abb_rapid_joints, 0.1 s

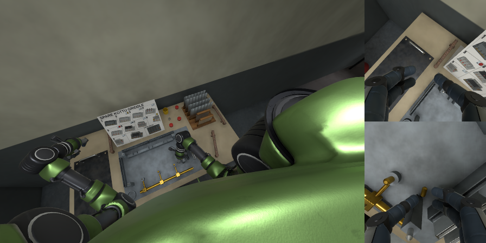R joints -17 -14 94 33 -104 56, 291 -95 68, 0 0 -100, 79 -61 0, 21, tips 0 -20 146, 12 19 147, -12 18 147. L joints 33 1 126 36 -99 97, 481 414 356, 32 30 -90, 57 -82 -7, 30, tips 0 24 146, 12 -23 147, -12 -23 147. Torso joints 816. Base. Camera 92 -25 1003, 44 -19 -88, -39 -92 0
T_ROB_R: MoveAbsJ [-17.0,-13.9,94.4,32.9,-103.8,56.2], vmax, fine, tool0;
T_ROB_R: g_MoveTo 20.9;
T_ROB_R: Set_thumb [0.0,-19.6,145.5];
T_ROB_R: Set_index [11.5,18.5,146.7];
T_ROB_R: Set_middle [-11.5,18.4,146.6];
T_ROB_L: MoveAbsJ [32.5,1.3,126.2,36.0,-99.1,97.4], vmax, fine, tool0;
T_ROB_L: g_MoveTo 29.9;
T_ROB_L: Set_thumb [0.0,23.8,145.5];
T_ROB_L: Set_index [11.5,-23.3,146.7];
T_ROB_L: Set_middle [-11.5,-23.3,146.7];
Set_torso [815.8];
Set_base [0.0,0.0,0.0];

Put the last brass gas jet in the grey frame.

T_ROB_R: MoveAbsJ [-17.3,-13.7,93.8,32.7,-103.6,55.8], vmax, fine, tool0;
T_ROB_R: g_MoveTo 20.7;
T_ROB_R: Set_index [11.5,18.1,146.7];
T_ROB_R: Set_middle [-11.5,18.5,146.5];
T_ROB_L: MoveAbsJ [32.6,1.2,126.3,36.1,-99.1,97.4], vmax, fine, tool0;
T_ROB_L: g_MoveTo 30.0;
T_ROB_L: Set_thumb [0.0,23.9,145.2];
T_ROB_L: Set_index [11.5,-23.3,146.2];
T_ROB_L: Set_middle [-11.5,-23.3,146.2];
